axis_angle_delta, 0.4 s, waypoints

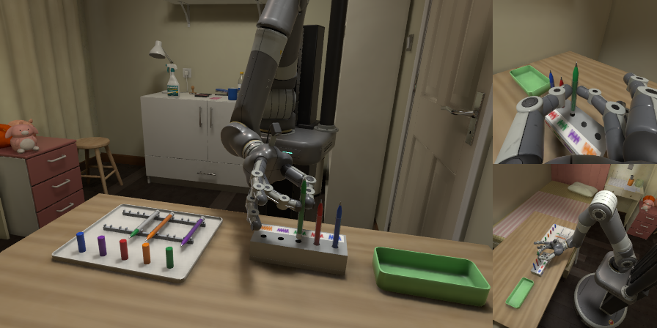R 554 255 133, 58 78 -25, 80 -59 1, 6, tips 0 -17 175, 30 95 176, 0 13 177, -30 95 176. Camera 1128 422 406, -85 -42 -32, -45 89 2

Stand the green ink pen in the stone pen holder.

position: -0.1 0.0 -1.1; rotation: 0.31 0.23 -0.92 0.1; gripper: 0.0; thumb: 0.0 1.0 -0.5; index: 0.0 0.0 0.0; middle: 0.0 -1.6 -0.7; ring: 0.0 0.0 0.0
